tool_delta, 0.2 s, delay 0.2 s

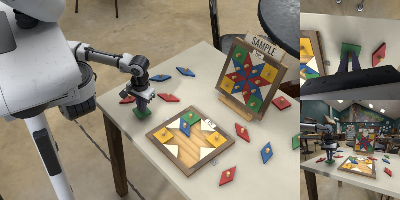R -56 1075 1011, 1 100 0, -82 1 57, 11. Base. Camera 1921, -1 71 70, 100 2 0

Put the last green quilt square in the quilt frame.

R519441458499500497489 B500500500
